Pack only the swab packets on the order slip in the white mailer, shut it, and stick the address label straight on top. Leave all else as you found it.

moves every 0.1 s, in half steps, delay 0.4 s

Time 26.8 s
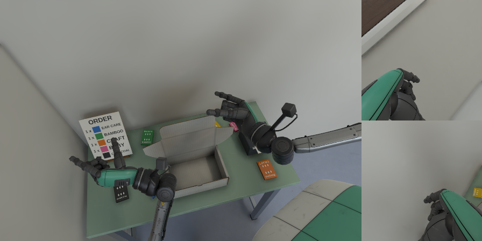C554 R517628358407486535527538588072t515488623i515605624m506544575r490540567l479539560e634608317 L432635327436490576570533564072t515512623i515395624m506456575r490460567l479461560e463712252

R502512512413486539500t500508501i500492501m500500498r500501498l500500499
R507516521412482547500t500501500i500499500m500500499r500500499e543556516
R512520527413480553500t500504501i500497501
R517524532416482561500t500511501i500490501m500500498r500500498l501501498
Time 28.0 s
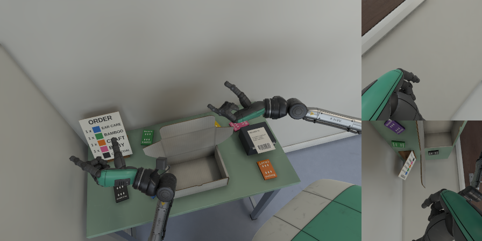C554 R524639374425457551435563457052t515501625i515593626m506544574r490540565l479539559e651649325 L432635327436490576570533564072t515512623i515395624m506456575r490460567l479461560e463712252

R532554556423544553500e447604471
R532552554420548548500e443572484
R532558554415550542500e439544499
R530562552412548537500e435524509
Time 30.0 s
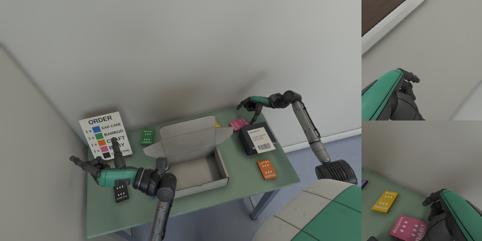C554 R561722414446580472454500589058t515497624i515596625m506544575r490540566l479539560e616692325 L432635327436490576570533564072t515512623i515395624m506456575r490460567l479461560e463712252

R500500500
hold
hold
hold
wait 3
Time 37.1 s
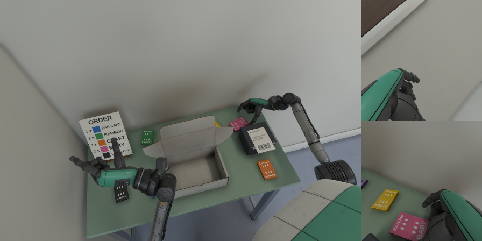C554 R561725414446579471454500589051t515502624i515591625m506544575r490540566l479539560e615692324 L432635327436490576570533564072t515512623i515395624m506456575r490460567l479461560e463712252

R498514498t500504500i500494500
R500510500t500504500i500495500
Ri500495500
Rt499504500
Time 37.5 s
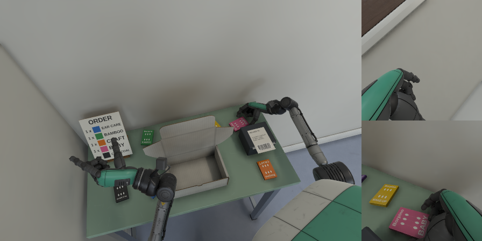C554 R560731413446579471454500589042t515507624i515584625m506544575r490540566l479539560e614694323 L432635327436490576570533564072t515512623i515395624m506456575r490460567l479461560e463712252

Rt498505500
Ri499495500
Rt498505500
Ri500495500
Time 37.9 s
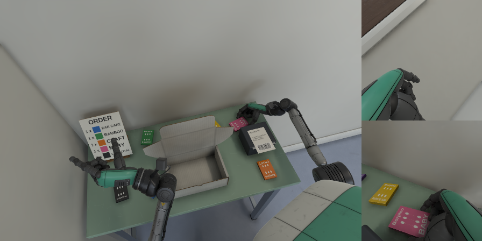C554 R559732413445579472454500589037t517510624i515579625m506544575r490540566l479539560e614694324 L432635326436490576570532564072t515512623i515395624m506456575r490460567l479461560e463712252

Rt498502500i500498500
Rt499506499i501494499m500500499r500500499l500500499
Rt499511499i501489499m500500497r500500497l501500497
Rt499512499i501488498
R500508498t498513499i500488498m500500497r500500497l501501497
Ri500488498m500500497r500500497l501500497
Rm500500497r500500497l500500498
Rt499512499m500500497r500500497l500500498
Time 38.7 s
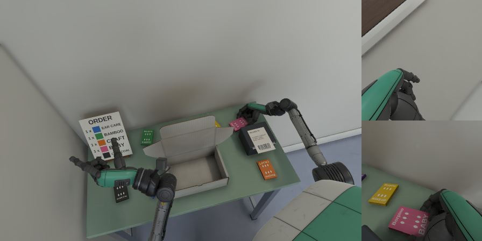C554 R559732413445579472454500589033t517513624i516577625m506544573r490540564l479539558e614694323 L432635326436490576570532564072t515512623i515395624m506456575r490460567l479461560e463712252

hold
Rm500500497r500501497l500501498
hold
Rm500500497l500501498 L501498504t500497501i500507502
R502500498m500500497r499501499 L496488515494502501500t500495502
R502488498 L492474529486504504500
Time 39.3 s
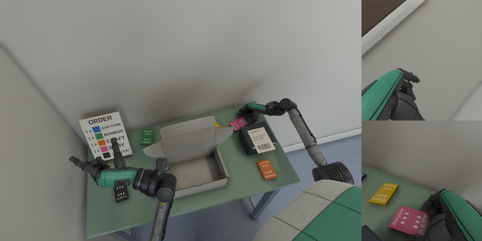C554 R559732413445579472454500589033t517513624i515577625m506544567r491540559l479540553e614694324 L432635326436490576570532564072t515512623i515395624m506456575r490460567l479461560e463712252

R505466495 L489456552475506508500t500495500
R508444489m500501499r500501499l500501499 L488442570465510511500t500496501i500504501m500500499r500500499
R516428473 L485438581458514514500t500499500i500500499e455438555
R522418456 L486444585454520517500i500499500e454432543
R522410442 L489454580452524519500e458436528
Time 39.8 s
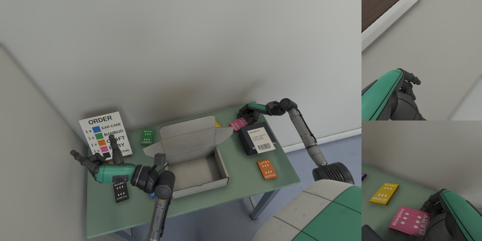C554 R560731412446579471454500589032t516513624i515577625m506544563r490541557l479541551e614694323 L431633330437493577570536561064t515508624i515401626m506456575r490460567l479461560e461710256

R520408430 L493466576450528519500m500500501e462440518
R515408419498500500500t501507499r500501500 L497478567452532519500e465444507
R506416412t500503499i502488499 L501490561454534519500e465450499
R491424410498500498500t499502500i500493500m500500502r500501501l500500501 L504502558456536516500e469454494
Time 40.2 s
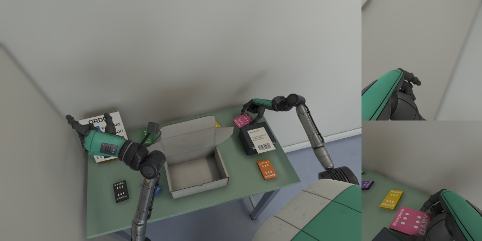C554 R563717407446579472454500589032t515515624i515578625m506545562r490542556l478542551e620698320 L428621347444511582571558540061t515505625i515402625m506456574r490460566l479461559e453698268

R482432420499502496500t499504500i500496500r500500501l501499502 L507508551462536516500
R487464453t499500501i499501501m500499512r500497510l501497509 L504506528477522509500
R494490485498498500500t499502501i499500501
Rt499502501i499499501r500499507 L502502502
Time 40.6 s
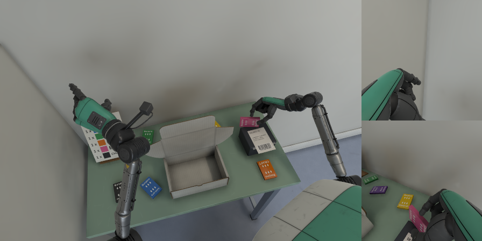C554 R566697391445579473455500589017t516524623i516567624m506545562r490543556l478542551e628702314 L427617362459535584566575501062t515505624i515401626m506456575r490460566l479461559e445686271

R500500502t500504500m500500502
Rt500505500i500496500
Rt500505500i500495500
Rt500504500i501495500
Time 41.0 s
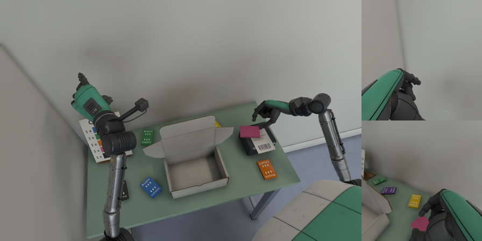C554 R563688380447580474456500590015t515525624i515567625m506543572r490540564l479539558e630703312 L428619369470548582560577477062t515505624i515401626m506456575r490460566l479461559e442680270

Rt500504500i501495500
Rt500505500i501495500
Ri500495500
Rt500505500i500495500
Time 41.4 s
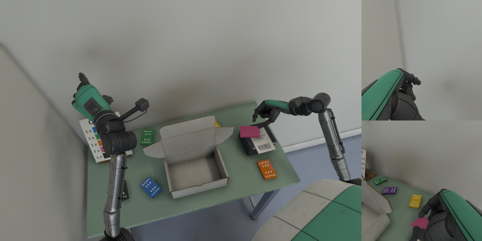C554 R563688380446580473456501590007t515531624i515562625m506543574r490540566l479539560e629703313 L428619369470548582560577477062t515505624i515401626m506456575r490460566l479461559e442680270

Rt500499500i500499500
R500502500500502500500t500492500i499510500
R500504500500506500500t500486500i499516500
R500508502500510500500t500483500i499519500
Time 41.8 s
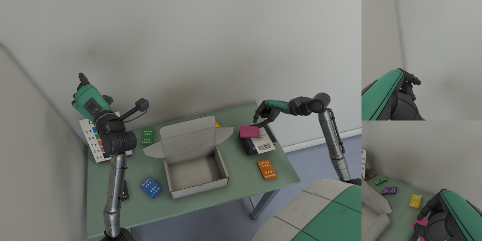C554 R563688380446580473456501590000t515536624i516556626m506543574r490540566l479539560e629703313 L428619369470548582560577477062t515505624i515401626m506456575r490460566l479461559e442680270

R503514504500512500500t500482500i499519500
R503516504500514500500t500482500i500518500
R501516504500516502500t500482500i500517500
R499518506500518502500t500484500i500515500
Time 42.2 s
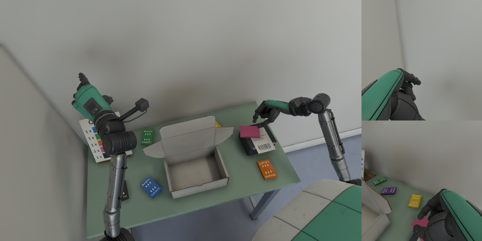C554 R563689380446580474457501590008t515530625i516563626m506543574r490540566l479539560e630704312 L428619369470548582560577477062t515505624i515401626m506456575r490460566l479461559e442680270

R501518506500518500500
R501518506500518500500
R501518504500518500500
R501516504500516500500
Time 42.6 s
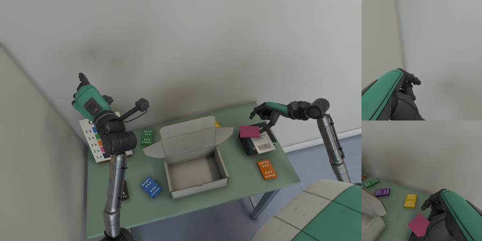C554 R563692382443580480467500594042t515508625i515587626m506543574r490540566l479539560e630706309 L428619369470548582560577477062t515505624i515401626m506456575r490460566l479461559e442680270

R501516506500516500500
R501518506500518502500
R501518504500518502500
R501518504500516500500
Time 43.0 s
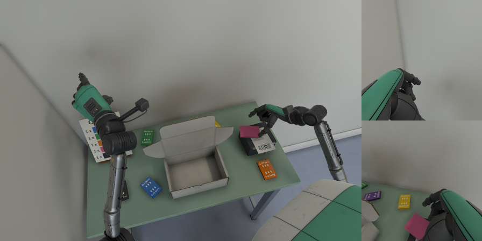C554 R563696383441579488480500598057t515497625i515596626m506543574r490540566l479539560e630709305 L428619369470548582560577477062t515505624i515401626m506456575r490460566l479461559e442680270

R501518506500516500500
R499516506500516500500
R501516504500516500500
R500512502500512500500
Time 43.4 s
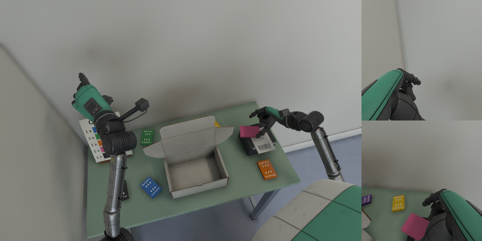C554 R563700385439579496493500600057t515497625i515596626m506543574r490540566l479539560e630712302 L428619369470548582560577477062t515505624i515401626m506456575r490460566l479461559e442680270

R500506502500508500500
R500504502
R500502500502502500500
hold
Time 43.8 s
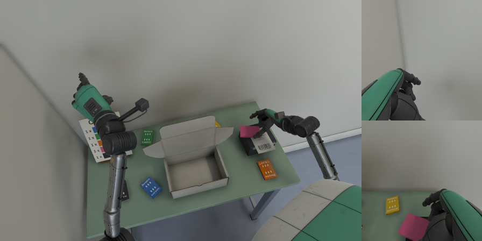C554 R563704386439579503505500600057t515497625i515596626m506543574r490540566l479539560e628714299 L428619369470548582560577477062t515505624i515401626m506456575r490460566l479461559e442680270

hold
R498504500
R496510501t500504500i500497500
R494516499
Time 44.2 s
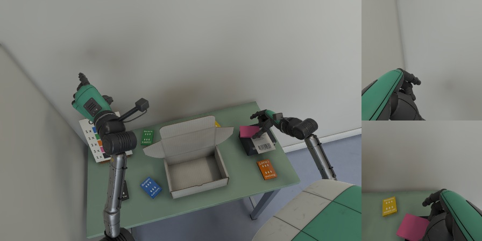C554 R563705387439579506509500600057t515497625i515596626m506543574r490540566l479539560e628715298 L428619369470548582560577477062t515505624i515401626m506456575r490460566l479461559e442680270

R494522499500498500500i500497500
R494524499t500503500i500497500
R496524499t500503500
R496518501t500503500i500497500
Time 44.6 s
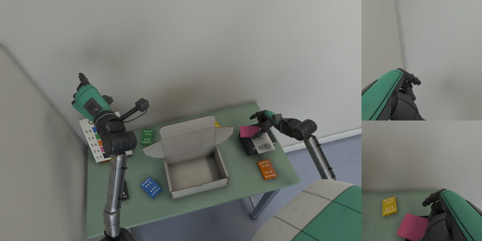C554 R563706387439579506509500600056t515498625i515595626m506543574r490540566l479539560e628715297 L428619369470548582560577477062t515505624i515401626m506456575r490460566l479461559e442680270

R498512500t500503500i500497500
R500506500t500503500
R500502500t500503500i500497500
Rt500503500
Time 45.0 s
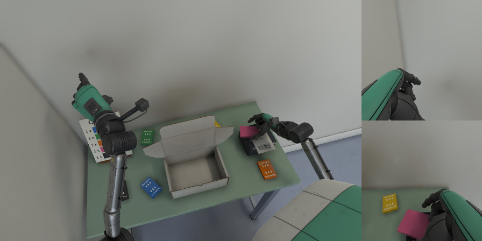C554 R561711387439579505508500600049t515503625i515591626m506543574r490540566l479539560e627716295 L428619369470548582560577477062t515505624i515401626m506456575r490460566l479461559e442680270

Rt500503500i500497500
Rt500503500i500497500
Rt500503500i500497500
Rt500503500i500497500
Ri500497500
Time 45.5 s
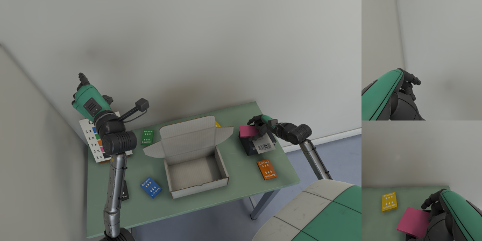C554 R561713387439579505508500600042t515507625i515586626m506543574r490540566l479539560e627716295 L428619369470548582560577477062t515505624i515401626m506456575r490460566l479461559e442680270

Rt499503500i500497500
Rt500503500i500496500
Rt500503500i500495500
Rt500504500i500495500
Rt500501500i500498500
Rt500506499i501494499m500500499r500500499l500500499
Rt500510499i501490498m500500497r500500497l501500497
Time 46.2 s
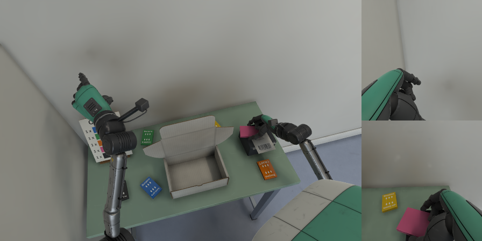C554 R561713387439579505508500600034t515512625i515579626m506543574r490540566l479539560e627716295 L428619369470548582560577477062t515505624i515401626m506456575r490460566l479461559e442680270

Rt500512499i501489498
Rt501513498i501488498m500500497r500500497l501500497
Rm500500497r500500497l501500497
Rm500500497
R500496500t500512499m500500497r500500497l500500498 L500498502498502502500
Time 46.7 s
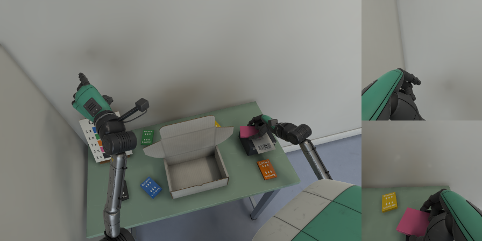C554 R561713387439579505508500600033t515513624i515577625m506544572r490540564l479539558e627716295 L428619369470548582560577477062t515505624i515401626m506456575r490460566l479461559e442680270

R502488500 L497500507493508505500
R501476496m500500497r499500497l500501498 L496504515483516508500
R500464484500496500500 L495508523474526516500
R493458467500490500500t501513499m500500497r500501498 L496518527469534523500
R481462440500484498500l500501499 L502530528467540525500
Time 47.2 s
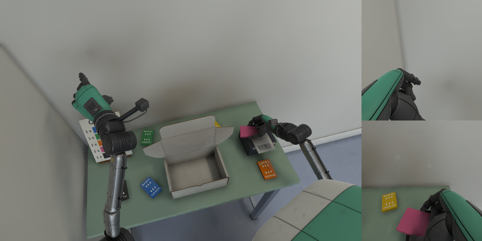C554 R561713387439579505508500600032t515513624i515577625m506544568r491540560l480539554e627716295 L428619369470549582559577476062t515505624i515401626m506456575r490460566l479461559e442680270

R464472416499476496500 L508544527467544527500
R442482407501468492500m500501499r499501499 L516560524472546528500
R422490410503466490500 L521572519476546528500
R406498421502466488500t501512499m500501499r500501499l500501499 L527584516480546527500
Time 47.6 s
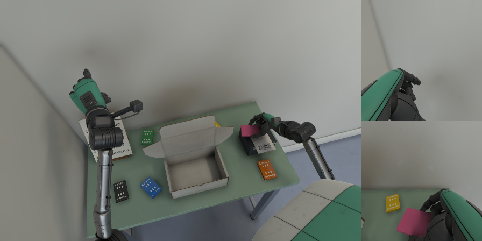C554 R561706383438579504505499600032t515513624i515577625m506544565r490540558l479540552e628716296 L428622374478560577544576453062t515505624i515401626m506456575r490460566l479461559e438674267

R393502432504468487500 L531592516484546527500
R385508446505474489500 L532600514486544526500
R381510456503478490500t501513499r499501499e446480544 L536606511488542526500
R378510465503480492500e454462563 L536608511492542525500
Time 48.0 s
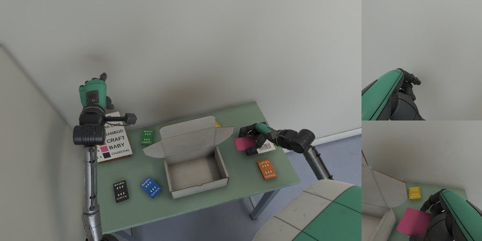C554 R549702364444582492484499599032t515513624i515577625m506544563r490541557l479541552e627716295 L431635379488573567509568427062t515505624i515401626m506456575r490460566l479461559e436670264

R379510471503484493500e460448572 L532610514494540525500
R384512478501486494500e453440567 L528614514494540525500
R399510484499490496500e444452546 L525616517494538527500
R426504490500494498500 L517616520496538529500
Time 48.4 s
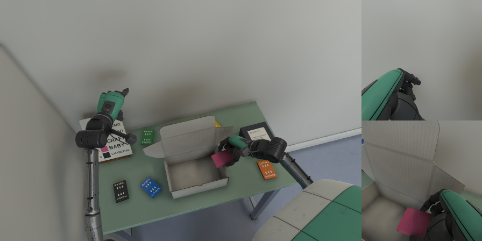C554 R525704351454587484464499593033t515513624i515577625m506545563r490542556l478542551e616714303 L438657381494579561472557423062t515505624i515401626m506456575r490460566l479461559e436674262

R455502494500496500500 L509616523495538533500
R480500499 L504614528493536537500
L498612531494536539500
R502498500 L494608531494536539500
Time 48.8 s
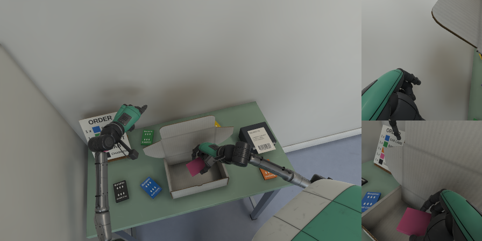C554 R500707346461590480454500589033t515513625i515577625m506545563r490542556l478542551e605702316 L445682384497582558440545434062t515505624i515401626m506456575r490460566l479461559e440681264

L492594529493530537500
L493568521494522529500
L495542511497514519500
L497518505499506510500
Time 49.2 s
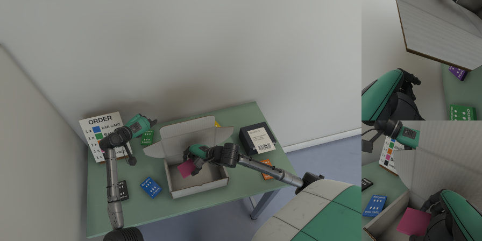C554 R494707345462590480453500588033t515513625i515577625m506545563r490542556l478542551e600701317 L445708390491583555415522453062t515505624i515401626m506456575r490460566l479461559e447685275

hold
hold
R500500500
R500504500 L500500498t500496500i500502500
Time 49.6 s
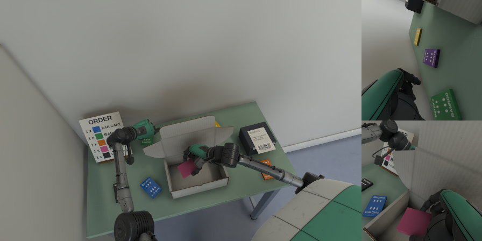C554 R494707345461590480453500588033t515513625i515577625m506545563r490542556l478542551e600701317 L444724394484583553405501469062t515505624i515401626m506456575r490460566l479461559e453683285

R500516500 L498504498t500495500i500503500
R500532500 L494510499500498500500
R502552500 L490518499t500496500i500503500
R502566502 L490524499500498500500t500496500
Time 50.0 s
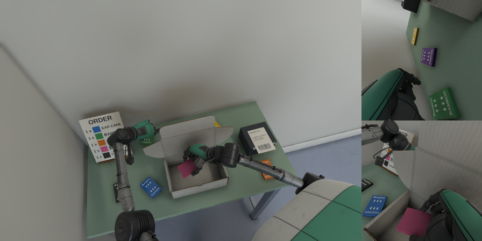C554 R494707345461590480453500588033t515513625i515577625m506545563r490542556l478542551e600701317 L443724394483583553405500469061t515505624i515401626m506456575r490460566l479461559e453683286

R502570500 L492526501t500496500i500503500
R502564500 L492526501500498500500t500496500
R500552500 L494524501t500496500i500502499
R500536500 L500520500t500496500i500502500
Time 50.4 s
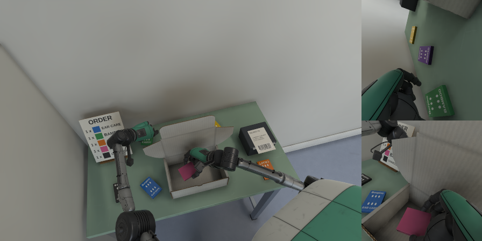C554 R495716345462590480453500588033t515513625i515577625m506545563r490542556l478542551e602704315 L442727394482583553405500469053t515499625i515406626m506456575r490460566l479461559e454684286

R500520500 L500512502t500496500i500503500
R500510500 L500506500t500496500i500505500
L500506500i500503500
Lt501496500i500503500
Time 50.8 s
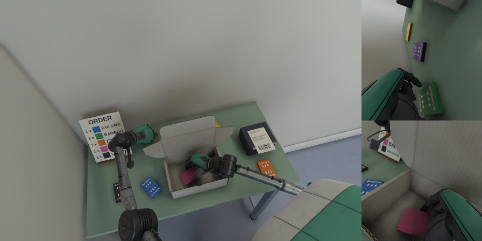C554 R495729346462590480453500588033t515513625i515577625m506545563r490542556l478542551e604708311 L440733394482583553405500468047t515494625i515409626m506456575r490460566l479461559e456684287

Li500504500
Lt501496500
Lt502496500i500504500
Lt502496500i500504500
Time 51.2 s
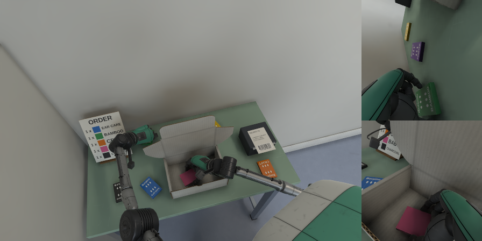C554 R495731346461590480453500588033t515513625i515577625m506545563r490542556l478542551e605709310 L441734394481583553405499468042t513492624i515414626m506456575r490460566l479461559e456685287

Lt502495500i500505500
hold
Rt502512499r500501500 Li501505500
Lt502495500i501505500
Li501505500
R500500500 L500500500t502499500i501501500
Lt502495500i501506499m500500499
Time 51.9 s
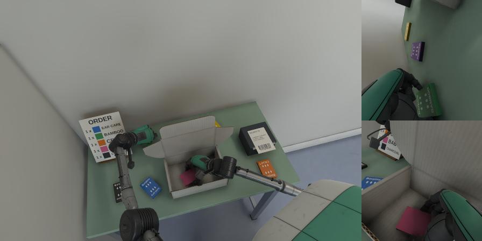C554 R495731346461590480453500588033t515513625i515577625m506545563r490543556l478542551e605709310 L441734394481583553405500468038t513490624i514418625m506456575r490460566l479461559e456685288

Lt502490500i501510499m500500497r500500497l500500498
L500500498t502488499i501512499
Li501510499m500500497r500500497l501500497
Rt500513498 Lt502487499i501512499m500500497r500500497
Rt500508499i500493499 L500496500m500500497r500500497l501499497
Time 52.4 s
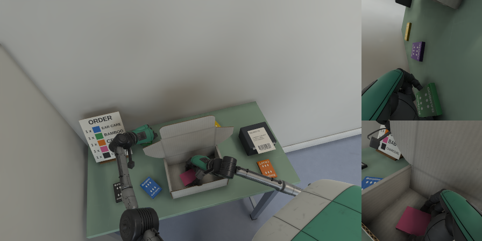C554 R495731346461590480453500588033t517513625i515577625m506545563r490543556l478542551e605709310 L441734394482583553405500468036t513489624i515420625m506456574r490460566l479461559e456684288

Rt500501500i500499500 L500488498m500500497r500500497
Rt500499500i500501500 L501474496
R500496500t500498500i500501500 L503454490t500488499m500500497r500499497l500500498
R500488500t500498500i500502500 L503434477
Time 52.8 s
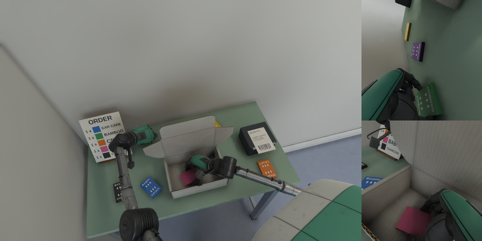C554 R495731346461590480453500588033t516513624i515577625m506545563r490543556l478542551e605709310 L441734394482583553405500468034t514488624i515421625m506456570r490460562l480461556e456685287

R500476498t500498500i500502500e501490510 L505416461500502500500m500500497l500499498e457488452
R502458498t500494500i500508500m500499503r500498502l500499502 L506406445498504502500
R502436500t499496500m500499506r500497504l500499503 L507402434498504502500m500499498r499499499l500499499
R510424499500504502500m500500506r500498507l501497504 L504400427499504504500
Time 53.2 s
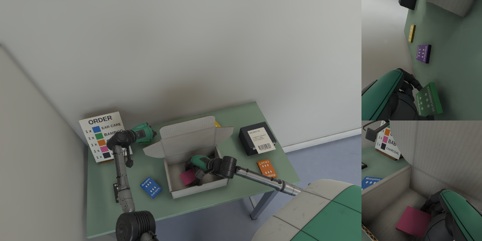C554 R495730346462590480453500588036t516511624i515579625m506545563r490543556l478542551e605709310 L441727393481583553405500467034t515488624i515421625m506456566r491460558l479460553e454684285

R526428498501512508500m500500506l501499505 L499400423497504505500
R551440501502524514500m500500505r500500504 L496404418495504507500m500500499r500498499l500499499
R578458505503536520500m500499504l500500503 L494410414495504509500
R598472510503546524500m500500503r500500502e581532460 L493420408493502511500
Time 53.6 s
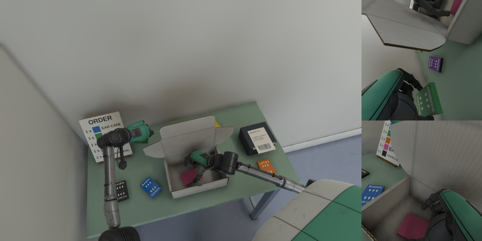C554 R495720346461590480453499588044t516506624i515586625m506544567r490541559l478541553e604706312 L442706381481582553405498469034t514488624i515421625m506456564r490459557l479459552e444681273

R609482517503552522500r500500502l500500502 L498436399490498514500e469440422
R611484527504556516500 L512460397486494516500e473428409
R609490539503558510500 L533490404486492512500
R604494550503558506500 L558520423485490508500
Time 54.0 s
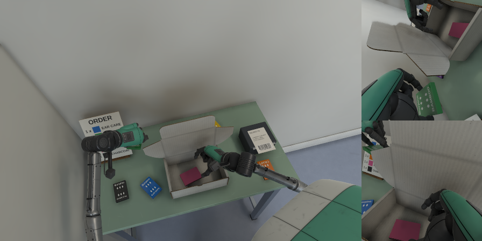C554 R507708347447585492474493596044t515506624i515587625m506543573r490540564l478539558e611708310 L441686363477582552405491471035t514488624i515421625m506455563r490457556l478458551e436674260

R598500561504558501500 L581544448488492502500
R591506570506560499500e507500493 L595558472493496493500
R584510579506560499500e496496503 L600564492496500488500
R579512584504560499500e483496510 L600564506500504486500
